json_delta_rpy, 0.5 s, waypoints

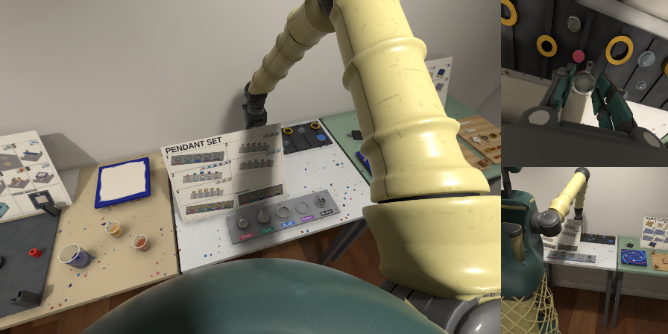R 835 -250 916, -1 -1 -100, 2 -100 1, 39. Base. Head -16 51. Camera 123 -21 1636, 60 -17 -78, -28 -96 0

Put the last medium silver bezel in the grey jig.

{"arm": {"position": {"x": -56.3, "y": -113.7, "z": -8.2}, "rotation": {"roll": -0.2, "pitch": -0.1, "yaw": 0.0}, "grip": 0.30}}
